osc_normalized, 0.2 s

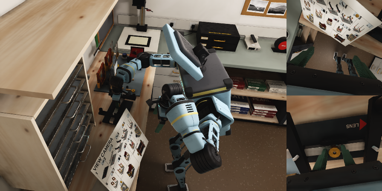R 539 -101 79, 0 0 -100, 18 98 0, 38. L 317 289 352, 26 0 -97, 0 -100 0, 110. Base. Camera 440 989 1175, -5 -73 -68, -100 4 3

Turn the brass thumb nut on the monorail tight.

[0.000, -0.003, 0.003, 0.000, 0.001, 0.682, 0.31, 0.000, 0.000, 0.000, 0.000, 0.000, 0.000, -1.00, 0.000, 0.000, 0.000]
